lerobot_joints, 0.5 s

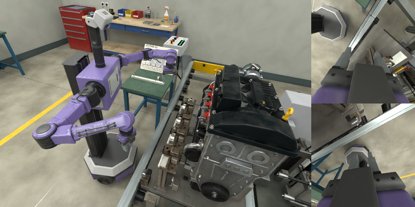R joints 98 109 88 134 53 117 -163, 319 -411 175, 0 1 -100, -50 -86 0, 30. L joints 92 44 106 98 43 136 -76, 506 186 270, 0 0 -100, 98 19 0, 70. Torso joints 667. Base. Camera 497 -939 920, -6 78 -62, 99 11 5
{"right_j1.pos": 97.6, "right_j2.pos": 108.6, "right_j3.pos": 87.6, "right_j4.pos": 134.3, "right_j5.pos": 52.8, "right_j6.pos": 117.0, "right_j7.pos": -163.0, "right_grip.pos": 31, "left_j1.pos": 92.3, "left_j2.pos": 44.5, "left_j3.pos": 105.6, "left_j4.pos": 98.1, "left_j5.pos": 43.1, "left_j6.pos": 136.0, "left_j7.pos": -75.9, "left_grip.pos": 75, "t1.pos": 666.7, "forward.pos": 0.0, "left.pos": 0.0, "turn_left.pos": 0.0}

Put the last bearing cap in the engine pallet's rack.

{"right_j1.pos": 97.6, "right_j2.pos": 108.6, "right_j3.pos": 87.6, "right_j4.pos": 134.4, "right_j5.pos": 52.8, "right_j6.pos": 116.9, "right_j7.pos": -163.0, "right_grip.pos": 31, "left_j1.pos": 86.5, "left_j2.pos": 51.5, "left_j3.pos": 111.1, "left_j4.pos": 95.7, "left_j5.pos": 36.6, "left_j6.pos": 138.8, "left_j7.pos": -49.3, "left_grip.pos": 78, "t1.pos": 667.2, "forward.pos": 0.0, "left.pos": 0.0, "turn_left.pos": 0.0}
